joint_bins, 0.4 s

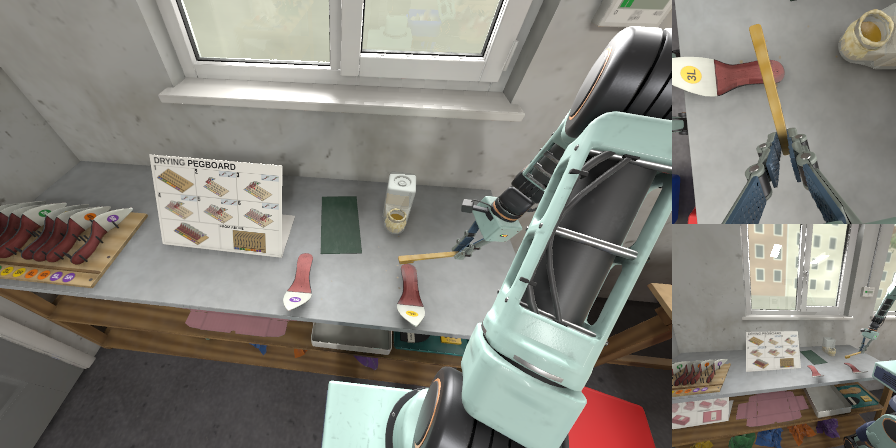R joints 23 40 -5 103 24 41 36, 489 -164 123, 6 21 -98, 98 15 10, 12. Torso joints 408. Base. Head 6 49. Camera -2 143 761, 66 7 -75, 10 -99 0

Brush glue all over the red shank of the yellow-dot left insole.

81 120 109 96 103 155 184 17 128 128 128 128 128 128
